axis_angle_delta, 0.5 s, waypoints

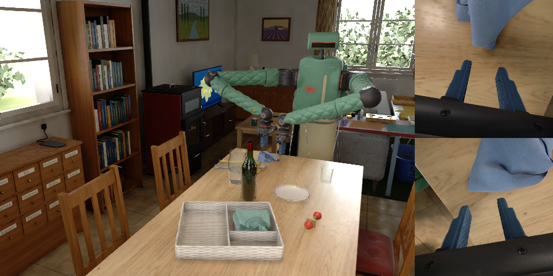R 504 -265 79, 3 -1 -100, 98 -22 3, 38. L 573 -127 66, 2 0 -100, -99 17 -2, 35. Base. Camera 2655 320 811, -87 -40 -30, -42 91 0

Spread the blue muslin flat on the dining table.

right position: -1.3 1.6 -3.2; rotation: 0.09 -0.12 -0.99 3.6
left position: -0.8 -0.2 -1.7; rotation: -0.07 -0.06 -1.00 2.6
base: 0.0 0.0 0.0
